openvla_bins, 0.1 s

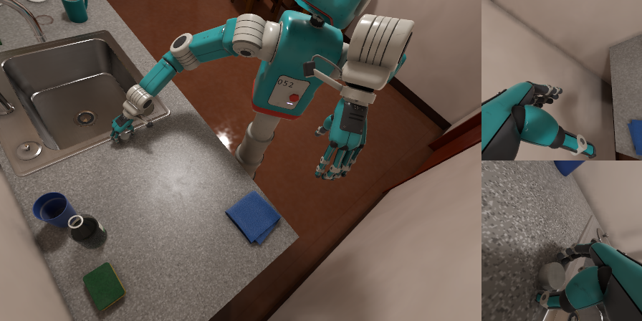R -396 -81 857, -22 49 84, -75 47 -47, 44, tips 10 4 82, 16 58 83, 4 58 82, -7 27 44, -14 26 40. L 124 -13 394, -22 48 85, 11 -85 51, 63, tips 10 8 81, 14 -69 82, 3 -70 83, -8 -70 80, -19 -69 68. Camera 787, 22 -48 -85

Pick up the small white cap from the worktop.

128 128 128 128 128 128 152 128 132 128 128 125 128 128 125 128 128 128 128 128 128 128 128 128 128 128 128 128 255 128 128 128 128 128 128 128 128 128 128 128 128 128 128 128
